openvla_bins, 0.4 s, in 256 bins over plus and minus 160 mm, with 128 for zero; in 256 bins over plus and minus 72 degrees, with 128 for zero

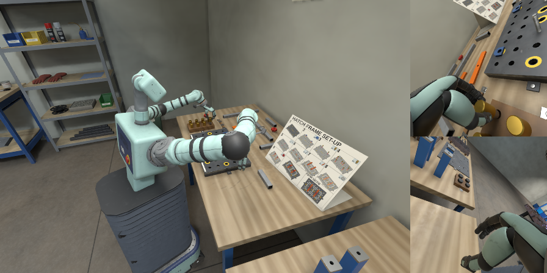R 172 123 884, 5 84 54, -34 53 -78, 45, tips 12 10 104, 18 68 105, 3 68 106. L 41 -138 1521, 5 84 54, -97 -10 24, 18, tips 13 -23 104, 18 -53 106, 3 -53 105. Base. Camera 762, -5 -84 -54

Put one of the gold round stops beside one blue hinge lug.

128 128 128 128 128 128 145 128 128 128 128 128 128 128 128 128 140 111 89 128 128 128 9 128 125 127 128 130 127 128 129 128 128 128 128
